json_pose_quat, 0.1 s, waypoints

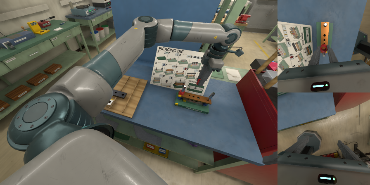R 439 -284 233, 0 0 -100, 0 -100 0, 128. L 703 95 205, -1 0 -100, -84 -55 1, 30. Base. Head 42 48. Camera 115 51 636, 49 45 -75, 67 -74 0
{"right": {"position": [0.439, -0.284, 0.233], "rotation": [0.000, 1.000, 0.000, -0.001], "gripper": 0.128}, "left": {"position": [0.703, 0.095, 0.205], "rotation": [0.002, 0.879, -0.476, -0.003], "gripper": 0.030}, "base": [0.000, 0.000, 0.000], "head": [0.734, 0.844]}

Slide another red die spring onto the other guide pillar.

{"right": {"position": [0.439, -0.283, 0.233], "rotation": [0.000, 1.000, 0.000, 0.000]}, "left": {"position": [0.734, 0.016, 0.205], "rotation": [0.003, 0.840, -0.543, 0.000], "gripper": 0.000}, "base": [0.000, 0.000, 0.001]}
